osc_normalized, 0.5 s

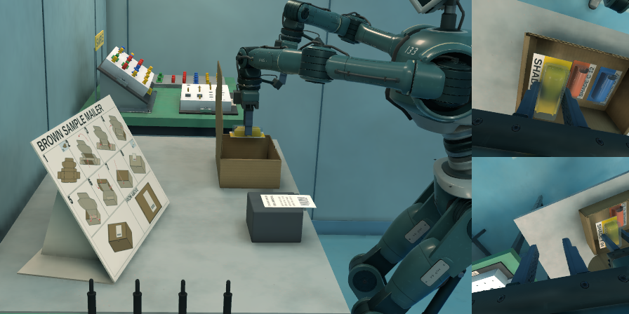R 456 -238 1034, 14 0 -99, -3 100 -1, 40. L 540 -66 911, -1 0 -100, -20 98 0, 35. Base. Camera 366 1764 1398, 11 -95 -30, -99 -12 4

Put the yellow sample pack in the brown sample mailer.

[0.000, 0.000, 0.000, 0.000, 0.000, 0.000, 0.28, 0.039, 0.008, -0.463, 0.000, 0.000, 0.000, 0.39, 0.000, 0.000, 0.000]
